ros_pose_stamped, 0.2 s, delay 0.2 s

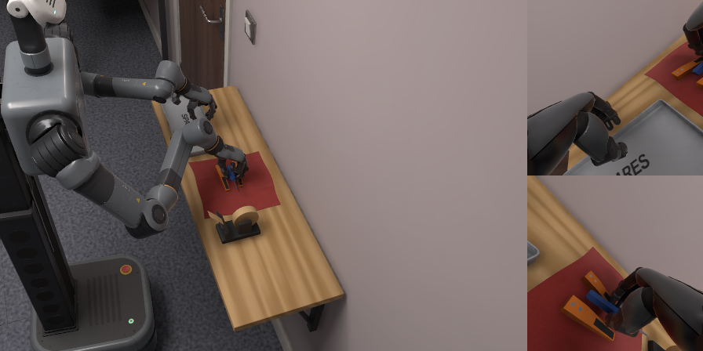R 549 -4 898, 1 -21 -98, 100 4 0, 14, tips 17 30 124, 25 60 125, 6 61 125, -14 42 56. L 490 252 933, 0 0 -100, -100 -9 0, 32, tips 17 -22 123, 26 -71 125, 6 -71 125, -13 -40 66. Base. Camera 254 -1188 2254, 22 63 -74, 97 -24 7
right_pose: {position: {x: 0.5486, y: -0.0045, z: 0.8983}, orientation: {x: 0.689, y: 0.717, z: -0.073, w: 0.075}}
right_gripper: {position: 0.0142}
right_thumb: {thumb_x: 0.0167, thumb_y: 0.0297, thumb_z: 0.1235}
right_index: {index_x: 0.0247, index_y: 0.0602, index_z: 0.1251}
right_middle: {middle_x: 0.0056, middle_y: 0.0607, middle_z: 0.1245}
right_ring: {ring_x: -0.0135, ring_y: 0.0424, ring_z: 0.0563}
left_pose: {position: {x: 0.4905, y: 0.2516, z: 0.9334}, orientation: {x: -0.738, y: 0.675, z: 0.001, w: 0.002}}
left_gripper: {position: 0.0324}
left_thumb: {thumb_x: 0.0169, thumb_y: -0.0223, thumb_z: 0.1234}
left_index: {index_x: 0.0257, index_y: -0.0712, index_z: 0.1247}
left_middle: {middle_x: 0.0056, middle_y: -0.0712, middle_z: 0.1246}
left_ring: {ring_x: -0.0131, ring_y: -0.0398, ring_z: 0.0664}
base: {forward: 0.0000, left: 0.0000, turn_left: 0.000}

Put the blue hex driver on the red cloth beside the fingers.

right_pose: {position: {x: 0.5489, y: -0.0047, z: 0.8879}, orientation: {x: 0.689, y: 0.717, z: -0.072, w: 0.074}}
right_gripper: {position: 0.0006}
right_thumb: {thumb_x: 0.0175, thumb_y: 0.0412, thumb_z: 0.1205}
right_index: {index_x: 0.0237, index_y: 0.0535, index_z: 0.1230}
right_middle: {middle_x: 0.0056, middle_y: 0.0554, middle_z: 0.1226}
right_ring: {ring_x: -0.0134, ring_y: 0.0425, ring_z: 0.0562}
left_pose: {position: {x: 0.4904, y: 0.2515, z: 0.9334}, orientation: {x: -0.738, y: 0.675, z: 0.001, w: 0.002}}
left_thumb: {thumb_x: 0.0170, thumb_y: -0.0219, thumb_z: 0.1235}
left_index: {index_x: 0.0259, index_y: -0.0715, index_z: 0.1247}
left_middle: {middle_x: 0.0056, middle_y: -0.0711, middle_z: 0.1247}
left_ring: {ring_x: -0.0133, ring_y: -0.0397, ring_z: 0.0663}
